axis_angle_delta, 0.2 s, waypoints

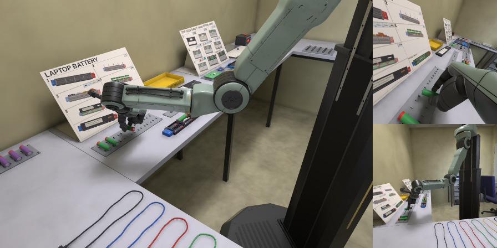R 621 -283 817, 25 -22 -94, -61 -79 2, 3, tips 19 40 149, 21 72 150, 8 54 77, -14 50 69. Base. Camera 509 555 1334, -13 -84 -54, -99 16 -2

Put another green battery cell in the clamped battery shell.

position: -2.8 -0.7 0.3; rotation: -0.05 0.05 1.00 7.0; gripper: 0.0; thumb: 0.2 1.5 -0.5; index: 0.2 -1.4 -0.5; middle: 0.0 0.0 0.0; ring: 0.0 0.2 -0.1
base: 0.0 0.0 0.0
